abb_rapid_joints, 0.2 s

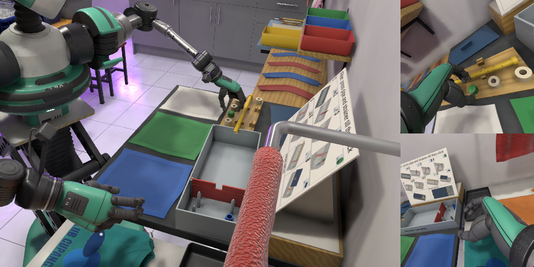R joints 139 46 -148 102 -164 -16 -27, 567 -97 181, -11 78 -62, 99 14 0, 50, tips 15 14 125, 24 79 126, 6 79 125, -10 40 66, -21 39 60. L joints 94 118 -103 123 42 -47 65, 365 559 47, 9 7 -99, -78 -61 -12, 38, tips 15 -21 125, 24 -73 126, 6 -73 125, -10 -40 66, -21 -39 59. Torso joints 224. Base. Camera 969 -353 664, -53 63 -57, 75 66 4
T_ROB_R: MoveAbsJ [138.5,46.1,-147.7,101.7,-163.7,-16.5,-26.8], vmax, fine, tool0;
T_ROB_R: g_MoveTo 50.5;
T_ROB_R: Set_thumb [15.1,13.7,124.7];
T_ROB_R: Set_index [23.9,79.2,125.6];
T_ROB_R: Set_middle [6.3,79.1,125.4];
T_ROB_R: Set_ring [-9.8,40.3,65.8];
T_ROB_R: Set_little [-21.4,38.8,59.9];
T_ROB_L: MoveAbsJ [93.8,118.1,-103.4,122.5,41.8,-46.9,64.7], vmax, fine, tool0;
T_ROB_L: g_MoveTo 37.6;
T_ROB_L: Set_thumb [14.6,-20.7,124.7];
T_ROB_L: Set_index [23.6,-73.3,125.6];
T_ROB_L: Set_middle [6.3,-73.2,125.2];
T_ROB_L: Set_ring [-9.7,-40.3,66.0];
T_ROB_L: Set_little [-21.3,-39.2,59.4];
Set_torso [223.5];
Set_base [0.0,0.0,0.0];

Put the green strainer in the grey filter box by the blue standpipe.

T_ROB_R: Set_thumb [14.8,13.5,124.4];
T_ROB_R: Set_index [23.1,79.2,126.0];
T_ROB_R: Set_middle [6.5,79.0,125.5];
T_ROB_R: Set_ring [-9.8,40.4,65.8];
T_ROB_R: Set_little [-21.2,38.8,60.0];
T_ROB_L: MoveAbsJ [93.6,118.0,-104.5,122.3,40.5,-46.1,65.8], vmax, fine, tool0;
T_ROB_L: g_MoveTo 37.5;
T_ROB_L: Set_thumb [14.7,-20.8,124.7];
T_ROB_L: Set_index [23.2,-73.1,125.4];
T_ROB_L: Set_middle [6.1,-73.7,125.1];
T_ROB_L: Set_ring [-9.7,-40.4,66.0];
T_ROB_L: Set_little [-21.0,-39.1,59.4];
